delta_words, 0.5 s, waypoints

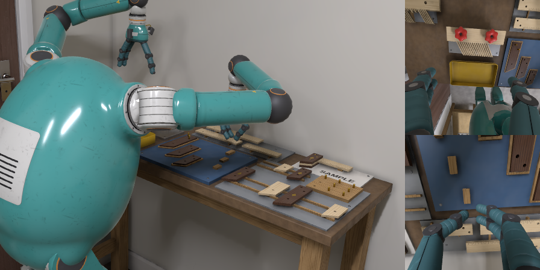R 134 582 1625, -2 100 0, -78 -1 63, 12, tips 0 -15 145, 12 14 147, -12 14 146. L -209 403 1791, 0 100 0, 79 0 -61, 126, tips 0 75 145, 12 -74 147, -12 -74 147. Base. Camera 640, 2 34 94, 100 -5 0

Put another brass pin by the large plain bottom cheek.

R right 159 down 2 near 109 tipaway 1 tipleft 2 open 1t500500501i500500500m500499500 L right 0 B500500500
